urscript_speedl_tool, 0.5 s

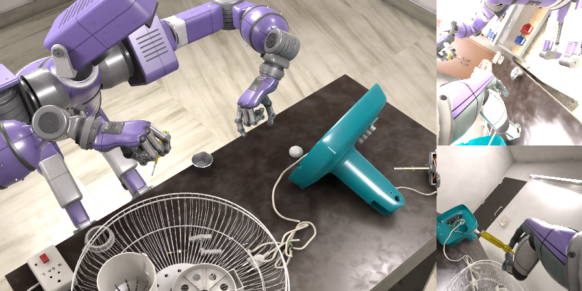R -138 851 760, 60 78 -14, 79 -61 -4, 2, tips 18 34 106, 19 57 108, 6 45 63, -10 43 55. L 70 1059 1051, 16 92 -35, 85 5 53, 45, tips 15 -6 122, 15 -89 124, 6 -43 74, -10 -40 66. Camera 1143, -2 73 68, 100 3 0

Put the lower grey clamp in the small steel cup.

speedl(in_tool([0.000, 0.000, 0.000, 0.00, 0.00, 0.00]), a=5) # right
rq_move(253) # right
set_thumb([0.000, 0.000, 0.000]) # right
set_index([0.000, 0.000, 0.000]) # right
set_middle([0.000, 0.000, 0.000]) # right
set_ring([0.000, 0.000, 0.000]) # right
speedl(in_tool([-0.027, 0.078, 0.017, -0.16, 0.17, -0.49]), a=5) # left
rq_move(216) # left
set_thumb([0.005, -0.035, -0.019]) # left
set_index([0.004, 0.039, -0.019]) # left
set_middle([0.000, 0.000, 0.000]) # left
set_ring([0.000, 0.000, 0.000]) # left
